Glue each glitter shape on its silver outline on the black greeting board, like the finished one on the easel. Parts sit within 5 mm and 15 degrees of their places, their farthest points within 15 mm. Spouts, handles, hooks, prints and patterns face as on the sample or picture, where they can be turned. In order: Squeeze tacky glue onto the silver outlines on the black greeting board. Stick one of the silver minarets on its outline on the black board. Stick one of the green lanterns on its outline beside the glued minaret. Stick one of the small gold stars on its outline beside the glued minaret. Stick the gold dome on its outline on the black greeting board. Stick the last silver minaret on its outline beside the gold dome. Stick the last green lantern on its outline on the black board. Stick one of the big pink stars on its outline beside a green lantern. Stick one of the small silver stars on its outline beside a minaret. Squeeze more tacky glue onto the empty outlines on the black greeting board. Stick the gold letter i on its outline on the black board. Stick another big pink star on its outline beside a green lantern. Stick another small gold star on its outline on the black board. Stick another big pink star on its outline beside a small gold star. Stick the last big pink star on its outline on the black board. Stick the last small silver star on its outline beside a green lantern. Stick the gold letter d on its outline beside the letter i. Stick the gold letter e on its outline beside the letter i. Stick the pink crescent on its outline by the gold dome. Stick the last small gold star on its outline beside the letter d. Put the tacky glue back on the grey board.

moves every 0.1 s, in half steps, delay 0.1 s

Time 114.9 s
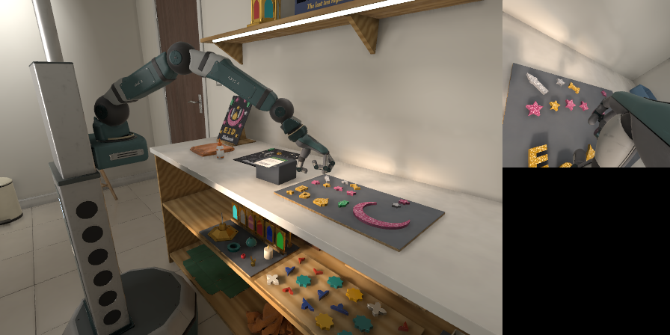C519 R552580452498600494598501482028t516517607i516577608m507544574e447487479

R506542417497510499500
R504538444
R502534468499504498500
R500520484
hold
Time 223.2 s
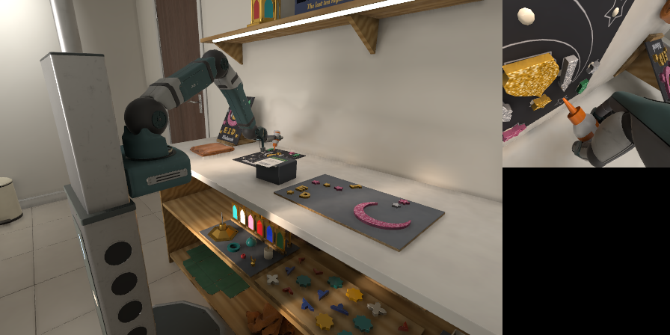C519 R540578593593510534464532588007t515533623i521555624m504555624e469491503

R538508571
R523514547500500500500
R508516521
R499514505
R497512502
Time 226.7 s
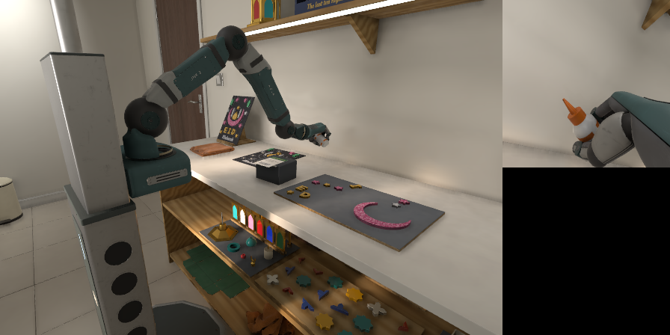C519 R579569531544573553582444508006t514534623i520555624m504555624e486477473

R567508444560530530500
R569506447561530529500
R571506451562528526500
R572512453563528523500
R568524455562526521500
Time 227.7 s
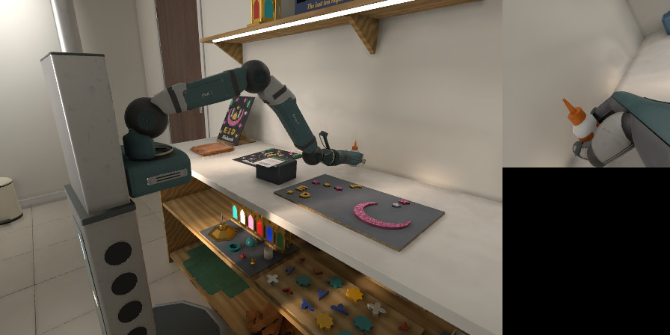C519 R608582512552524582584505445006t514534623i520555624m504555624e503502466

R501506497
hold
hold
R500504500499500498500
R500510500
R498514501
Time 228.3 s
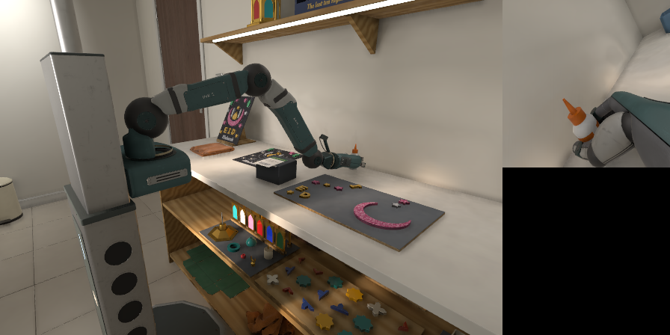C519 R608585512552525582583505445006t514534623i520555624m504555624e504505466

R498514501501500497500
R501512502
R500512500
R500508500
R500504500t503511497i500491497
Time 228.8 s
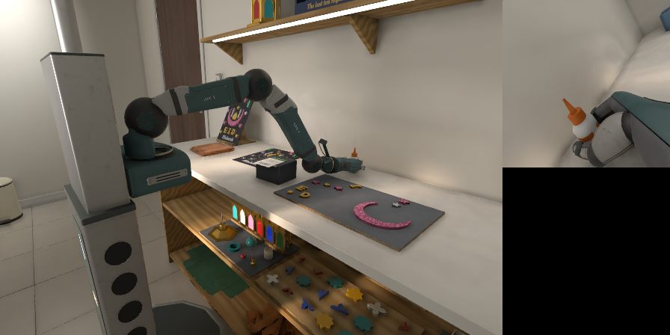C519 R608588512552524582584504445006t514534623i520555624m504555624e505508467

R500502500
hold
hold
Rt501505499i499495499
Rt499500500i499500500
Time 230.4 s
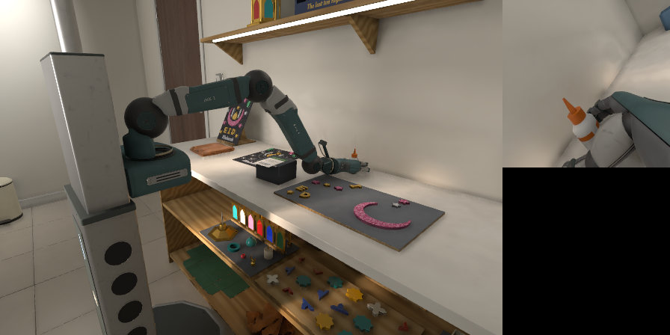C519 R608589512552524582584504445068t515505624i521588625m504588625e505509467

hold
R485492474500502500500
R468484449500506500500
R460470437500508500500
R460464437500508500500
R467462448500506500500
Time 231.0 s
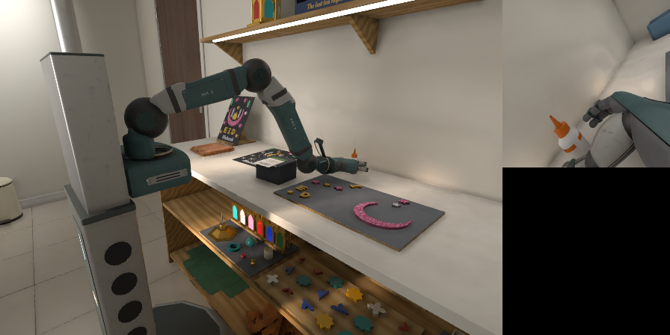C519 R601585501556524579581504442068t515505624i521588625m504588625e504501463

R476464463500504500500
R487476482500502500500
hold
hold
hold
hold
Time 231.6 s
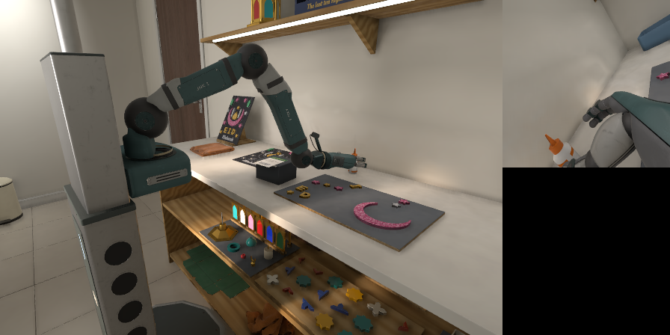C519 R597578495558524578579504439068t515505624i521588625m504588625e501491459

Rt500498500i499503500m500495499
Rt500493500i497508500m500478491
Rt500487500i495514500m501459469
Rt500485499i495513499m502464458
Rt500489498i496509498m502478460
Ri498504499m501493477
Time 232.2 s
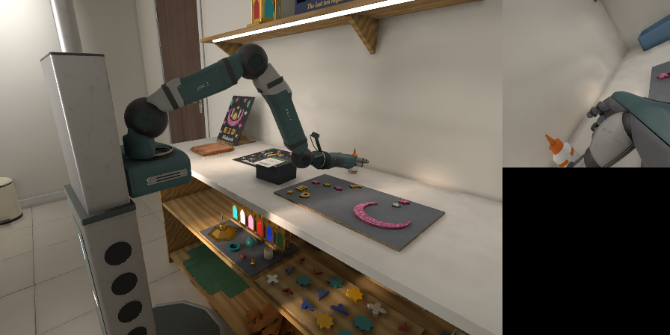C519 R597578495558524578579504439069t515491624i516603625m505547590e501491459

hold
Rm500499497
hold
R500496500t500512502i500488502
R500478496494500501500t500516500i500483499
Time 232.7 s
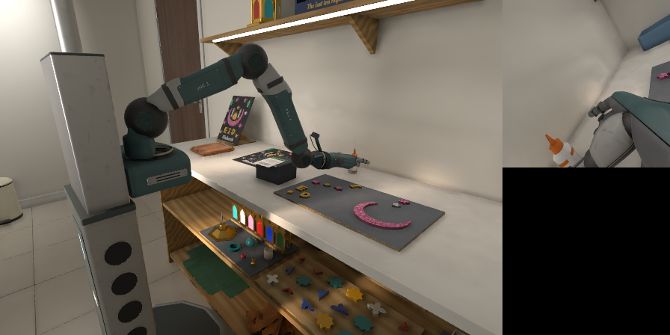C519 R597578495558524578579504439071t515488623i515605624m506543575e501491459

R500464488488500503500t500516497i500484497
R497474479474498506500t500512492i500488489
R494494471459494510500t501512485i501488484
R495506468453492512500t501510486i501489487
R497510467454490513500t500507494i500499499
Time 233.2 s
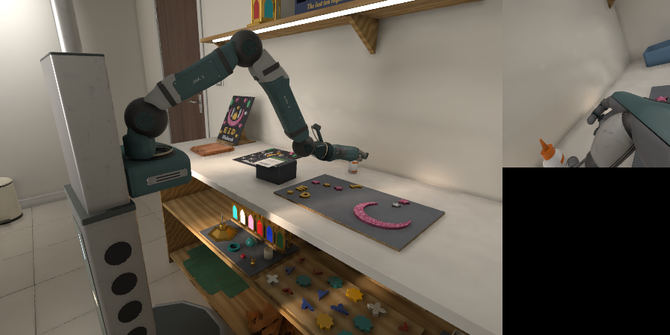C519 R596575489554545571581494442034t516512614i516579612m506543575e497483456

R497512467454488513500t499508497i500495499m500500498
R495512468454486513500t500503498i500498498m500500499
R495512468455484515500i501499496
R497514467458482516500t501500498i500501498m500500501
R498514469458480516500
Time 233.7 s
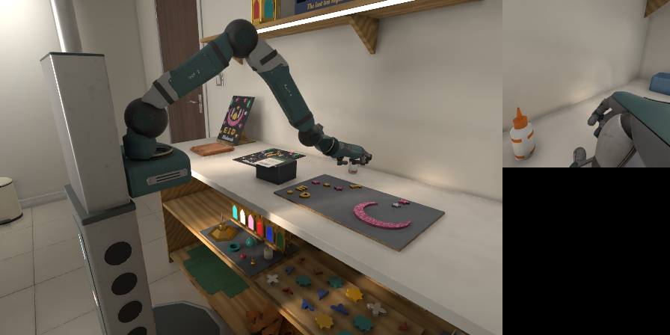C519 R594579479537578551590484459025t516519607i516575608m506543574e494477452

R498514469461478516500
R497516467462476518500
R498516469462474518500
R496518470465474519500
R497518472466472518500
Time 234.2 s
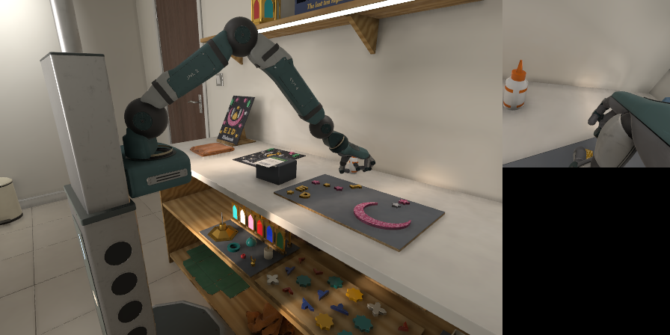C519 R593585470515596524598488486025t516519607i516576608m506543574e494476449

R497516476471474515500
R498516480478478513500
R499520487485486509500
R499522491493492504500
R500514496497498502500
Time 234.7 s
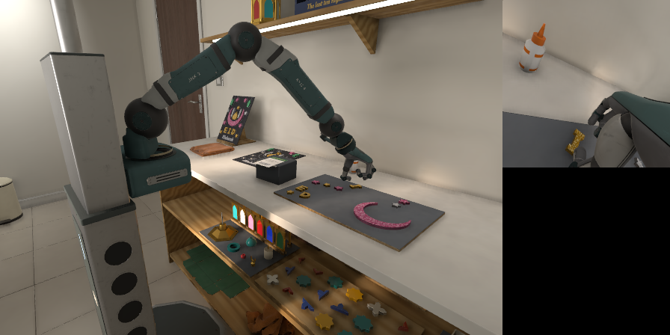C519 R591590464500600504600499507025t516519607i516576608m506543574e496479448

hold
R500500500500500500500
hold
R500502500
R499506503
R499512503500498500500
R499516503
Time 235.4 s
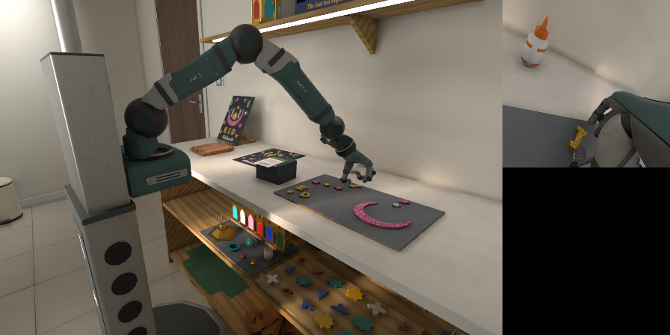C519 R591592464500600504600500507025t516519607i516576608m506543574e497481448

R501518502
R501514502
R500510500
hold
hold
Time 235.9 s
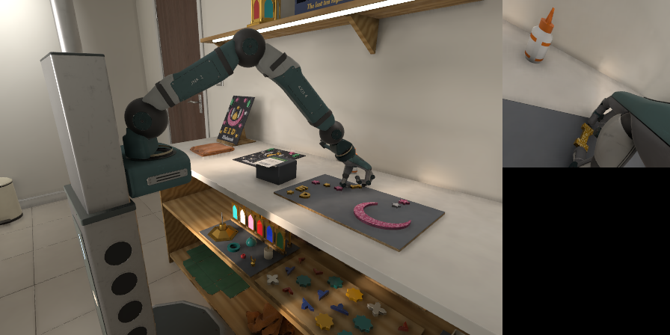C519 R591596464500600503600500508025t516519607i516576608m506543574e499483448

R500500500
Ri500499500
Rt501504500i501495500
hold
Ri500495500
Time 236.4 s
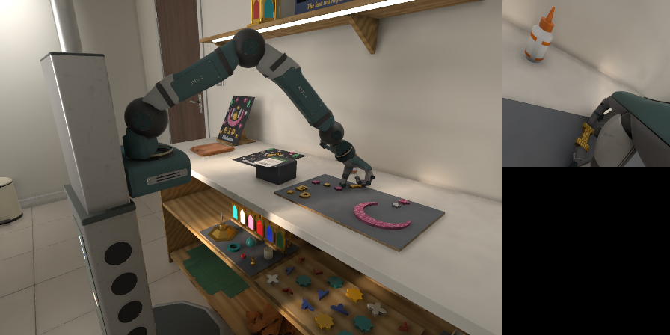C519 R591596464500600503600500508024t516520607i516574608m506543574e499483448

Rt500502500i500495500
Rt499498500i500499500
Rt499500499i500498499m500500498
Rt500501499m500500497
Rt501504499i501496499m500500497
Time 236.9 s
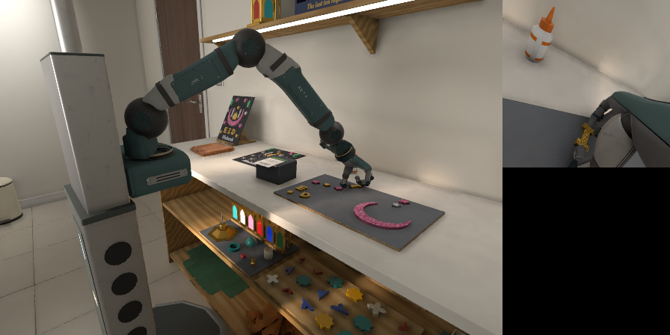C519 R591596464500600503600500508021t516521607i517570608m506543574e499483448

Rm500500497
Rm500500497
Rt500504499i500496499m500500497
R498484504t500503499m500500497
R494460513500498500500m500500497
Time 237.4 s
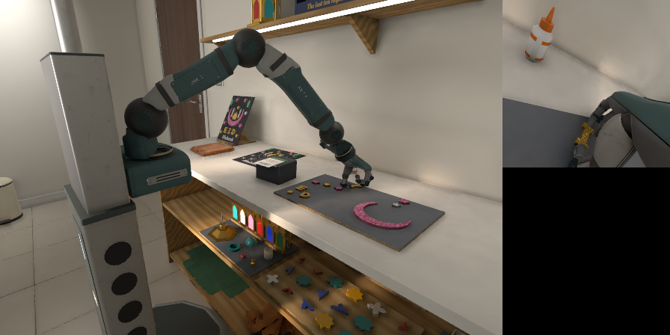C519 R591596464500600503600500508019t517523606i517569608m506543569e499483448

R478452541500492500500m500500497
R458462578502488499500
R445476603503484501500m500501498
R440486610503482501500
R437492610503482501500
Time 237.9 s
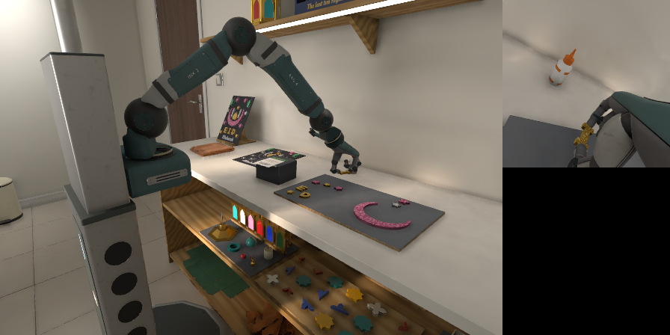C519 R583586479500600504599500516019t517523607i517569608m506544565e492475454

R433496607503482501500
R428496606503482501500
R422498604502480503500
R420500601502480503500
R418500597503482501500
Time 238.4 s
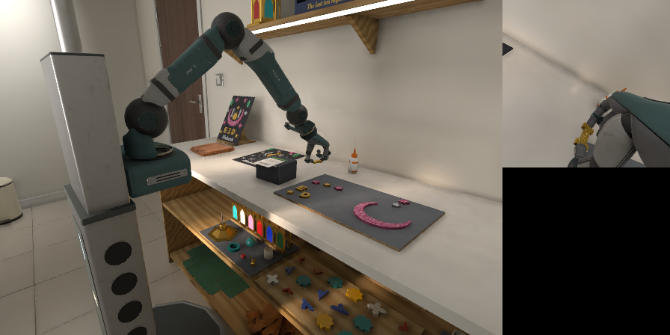C519 R565585508498600506594500534019t517523607i517569608m506544565e484470465

R414502593503482501500
R407504590503480501500
R403506588503480501500
R402508582502480503500
R398508579502480503500
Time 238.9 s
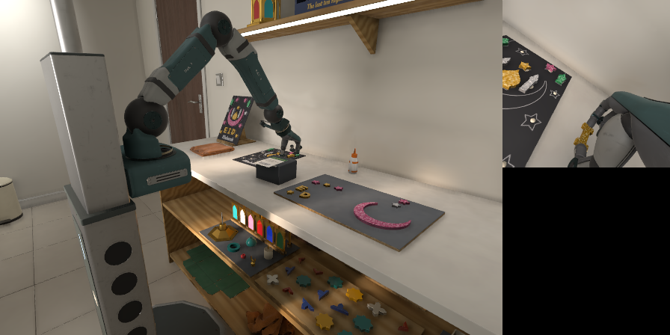C519 R541586532496600508586499551019t517523607i517569608m506544565e474467475

R395510574504480502500
R402512566503482501500
R414516556501484502500
R437520542501488502500
R459526529501492502500
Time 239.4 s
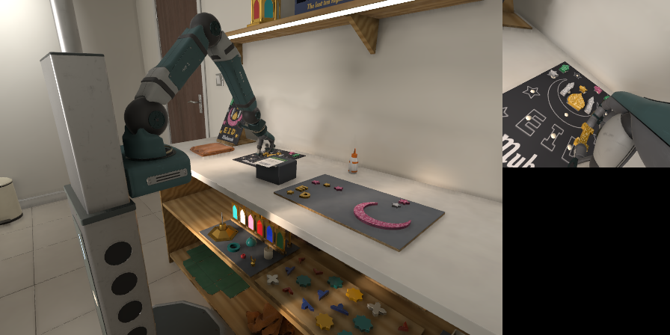C519 R515589550493599509576500565019t517523607i517569608m506544564e465467484

R477522516
R490510506
hold
hold
hold
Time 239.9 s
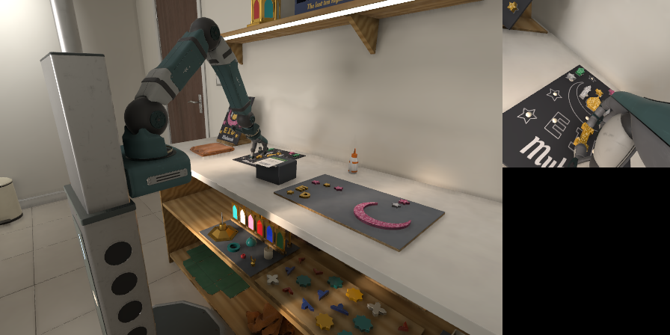C519 R510593554492599509573500568019t517523607i517569608m506544564e465469487

R501504502
R501510502
R501514502
R500514500
R500512500
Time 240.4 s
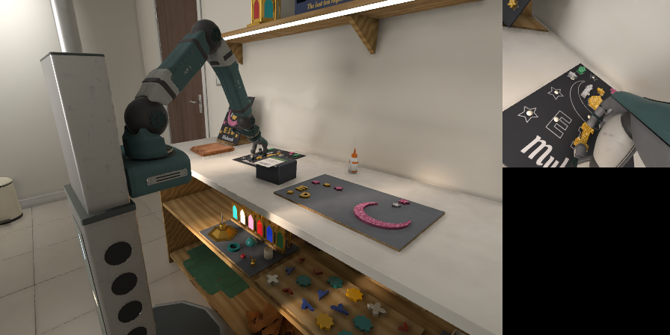C519 R510595554492599509573500568019t517523607i517569608m506544564e465470488

R500508500
hold
hold
Ri501496499
Rt500501500i500499500
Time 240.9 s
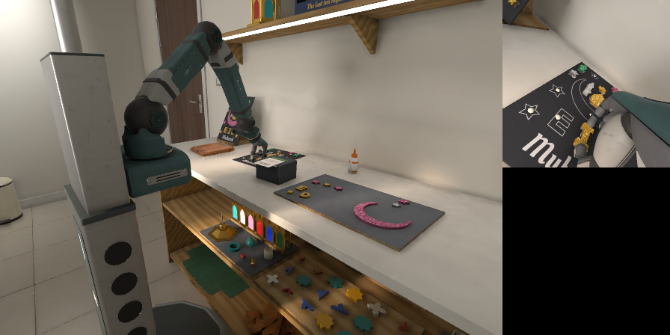C519 R510597554492599509573500568019t517523607i517569608m506544564e466471489

Rt500499500i500501500
Rt500496500i500503500
Rt499495500i499504499
hold
Rt499499500m500499503
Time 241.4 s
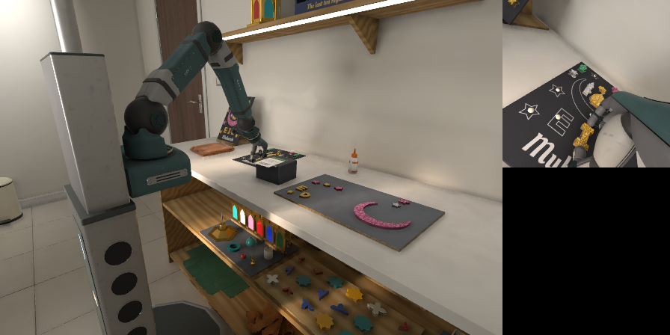C519 R510597554492599509573500568025t517519607i516573608m506544564e466471489

Rt500501500i500501500m500499506
Rm500500506
Rm500500506
Rm500500504
Rm500500503
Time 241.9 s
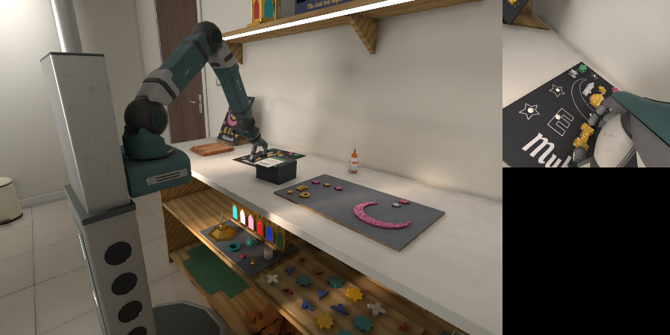C519 R510597554492599509573500568025t517519607i516574607m506544572e466471489

hold
R500496500t500504500i500495500m500500501
R504472495
R511444484499500498500
R530428457498504497500i500498500
R548424432495508496500t500500499
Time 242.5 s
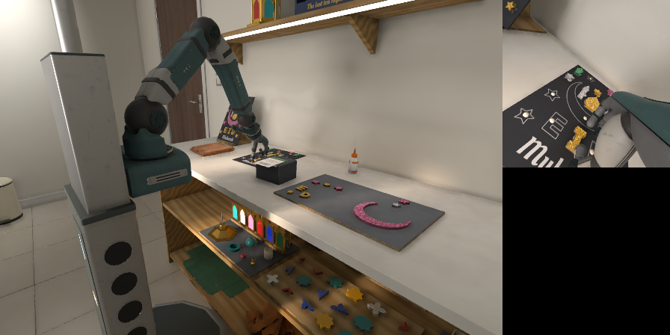C519 R511591553493599509573500568019t517523607i517570608m506543574e464467486

R559426419494510494500t500502499i501496499m500500499
R563430411494510494500t500502500i500499500m500500501
R566440407492512495500t500504499i501495498m500500499
R570450402492512495500t500500501i499502500m500500501
R572462399492514495500
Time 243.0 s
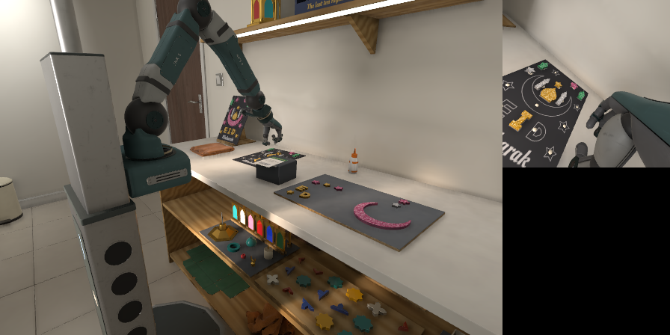C519 R526571531498600505579499561015t517525606i517567607m506543574e461455468

R575472395492516495500
R576486394492516495500i500501501
R578498393492514495500
R576514394491514496500
R575526392491514496500
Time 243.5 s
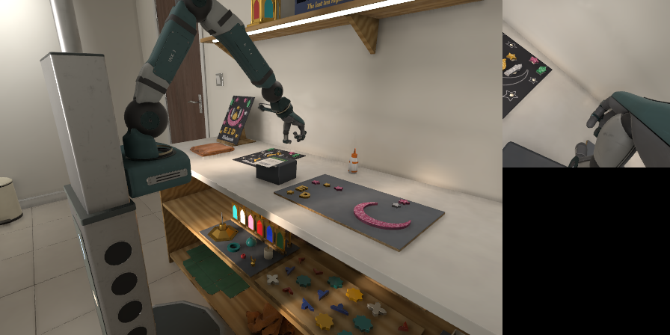C519 R545565504503600498587499549016t517525607i517569608m506543575e463453458

R573538396492514495500
R570550398492512495500
R569558401492510498500
R567564405492510498500
R557562420493508497500
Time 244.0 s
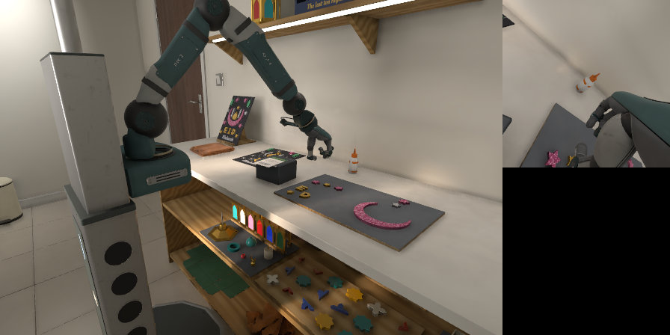C519 R564576477504599490592500538016t517525607i517569608m506543575e477460452

R544556434493506497500
R531548454
R519538473
R506522487499500498500
hold
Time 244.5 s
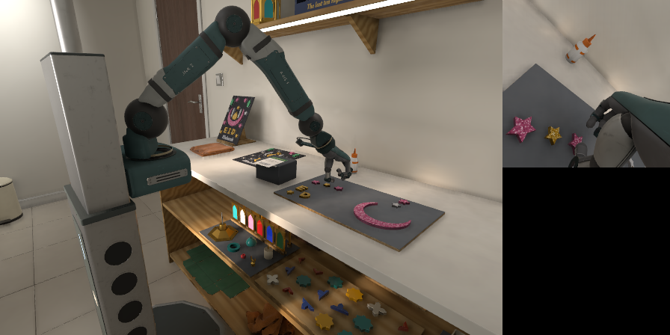C519 R575590462505599485594500534016t517525607i517569608m506543575e489471448

R499500498500500500500
hold
hold
R500506500500502500500
R501512497503502501500
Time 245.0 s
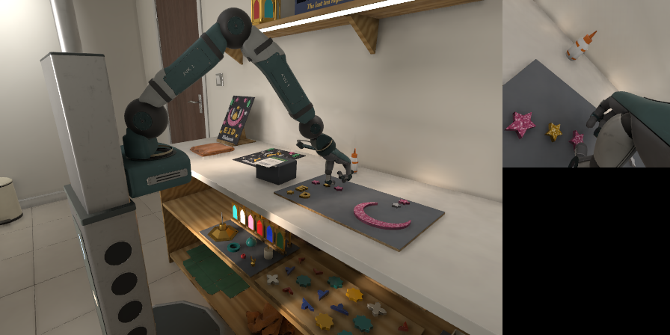C519 R575591461505599485594500534016t517525607i517569608m506543575e490471448

R501518497501504502500
R499518498
R500514500
R500510500
hold
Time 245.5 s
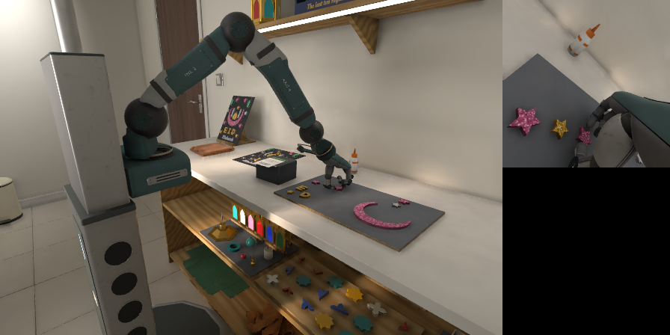C519 R575595461504599486595501532016t517525607i517569608m506543575e492474448

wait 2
Rt501505500i501495500
hold
Ri501495500
Ri500495500
Rt500501500i500495500
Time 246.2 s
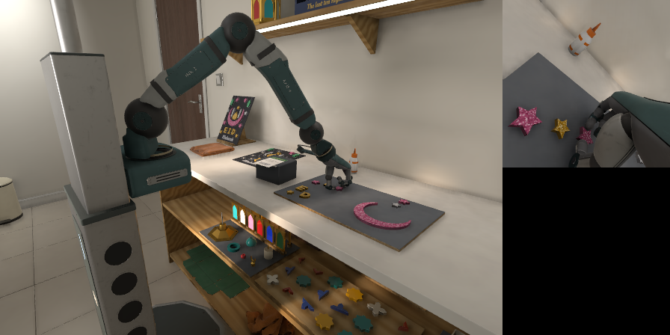C519 R575596461504599486595500532010t518529607i518565608m506543575e492474448

Rt499497500i500495500
Ri500495500
Ri501495500
Ri501495500
Ri501495500
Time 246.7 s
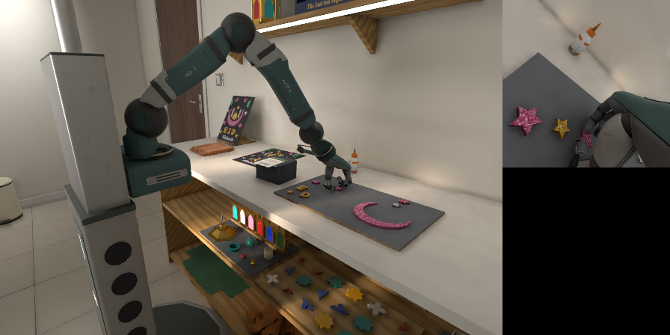C519 R575596461504599486595500532008t517527607i518558608m506543575e492474448

Rt501502499i500499499
Rt501505498i500498498m500500497
hold
Ri500496498m500500497
Rm500500497
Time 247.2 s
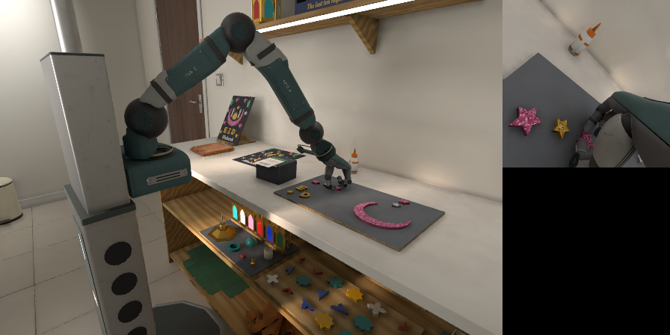C519 R575595461504599486595500532006t518529606i519557608m506543572e492474448

R500502500m500500497
hold
Rm500500497
R500496500m500500497
R501474502500500500500m500500497
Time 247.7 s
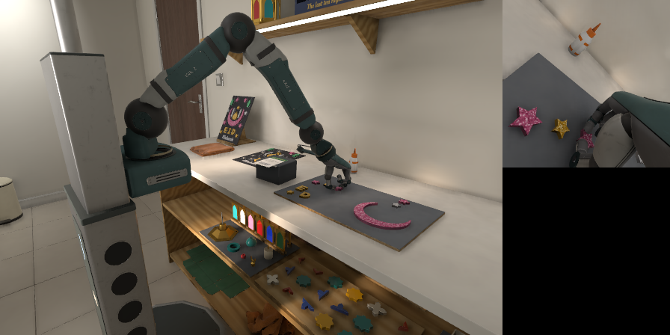C519 R575595461504599486595500532006t518529607i518557608m506544569e492474448

R500450512t499502499m500501498
R492450549502492499500t499501499i501496498
R485464588500484500500m500500501
R479482610501480502500
R474492616503480501500m500500502
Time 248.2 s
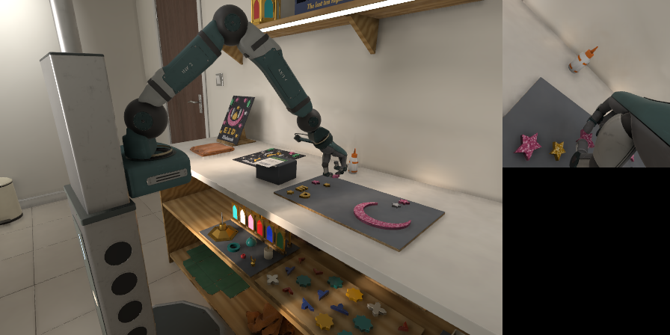C519 R573586471505599487592500538006t517529607i519557609m506544566e487469451

R470496618503480501500
R469498621501480502500
R468500622501478502500
R469500621502480499500
R467500620503480501500
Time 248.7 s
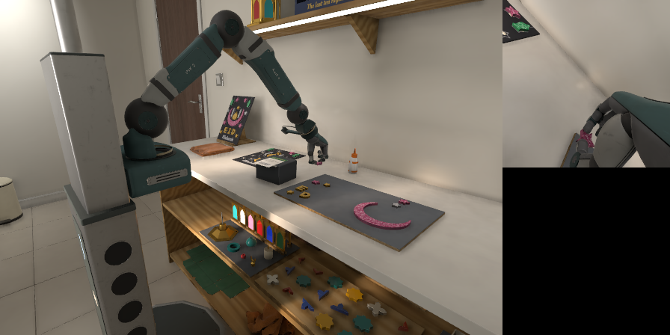C519 R566585503507599489583501555006t517529607i519557609m506544567e484470464

R467500620503480501500i501495497
R467500620503480501500m500500499
R467500620503482501500t500502499
R468500619503482501500
R467500620501482502500m500500499
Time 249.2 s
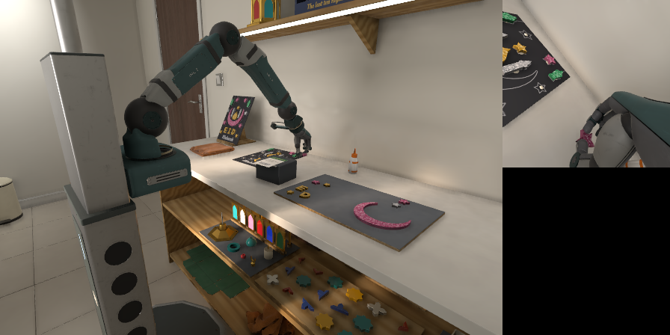C519 R558585535508599491572500570006t517529607i519557608m506544567e481475478

R467500620501482502500m500500499
R466500618503484501500
R466502618503484501500m500500499
R466502618503484501500m500500499
R466502618503486501500
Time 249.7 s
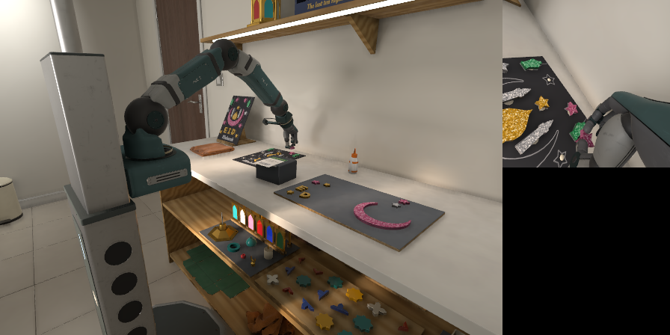C519 R550585567508599493560501580006t517529607i519557608m506544566e479485492

R465504614503488501500
R468512598503488501500
R474520578502490499500
R484528547
R491532520t499502498
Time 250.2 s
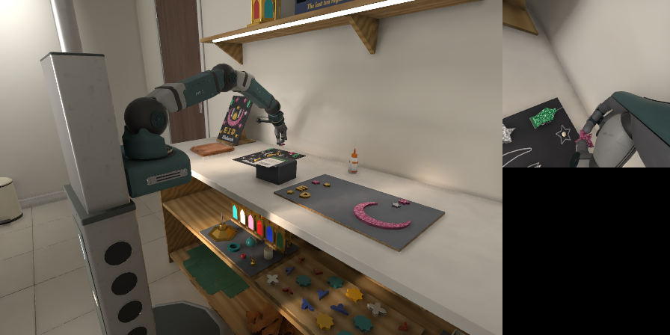C519 R541588595508600495550500587006t517529607i519557608m506544565e476504504

R494522506i500496498
Rt499501498m500500501
R500500500500500500500m500500502
Rt500501499
Rm500500502
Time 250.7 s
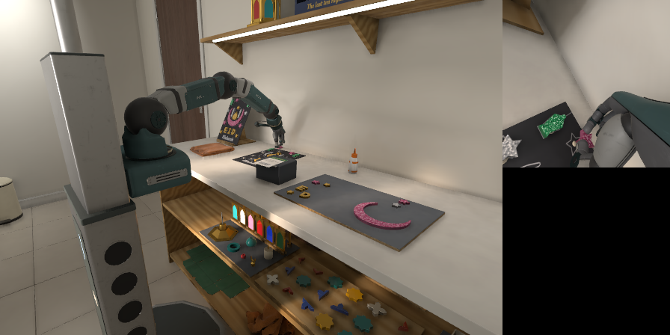C519 R540592597508600496549500587006t517529607i518557608m506544566e476509506

R500500500
R497504499501502502500
R496510500502504503500
R496514500502504503500
R497516499
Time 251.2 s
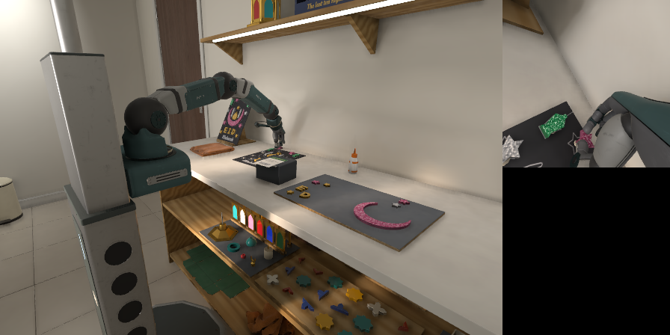C519 R540593597507600496550500586006t517529607i518556608m506544567e476509506

R499514498
R500510500
R500506500
hold
hold
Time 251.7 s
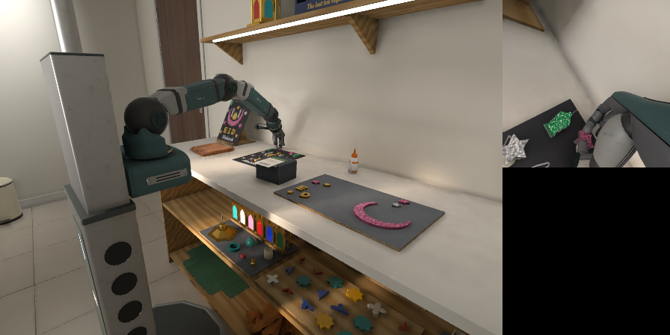C519 R539596597506600496551500586006t517529607i518556608m506544567e476511506

R500500500
hold
hold
hold
R500500500
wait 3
Ri501497499
Rt500501500i500499500
Rt500499500i500501500
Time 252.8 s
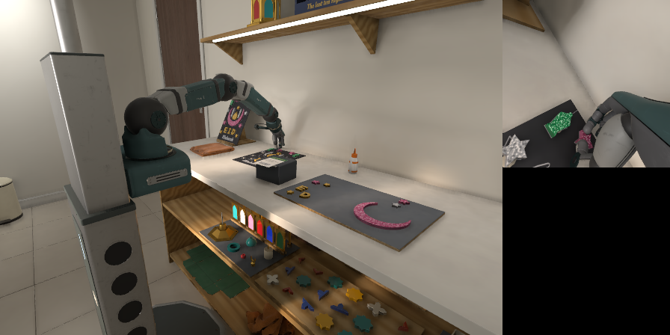C519 R539596598506600496551500586006t517529607i519556608m506544567e476510506

Rt499496500i499504500
Rt499495501
Rt500498500i499505500
Rt501503500i500506500m500500502
Rt501504499
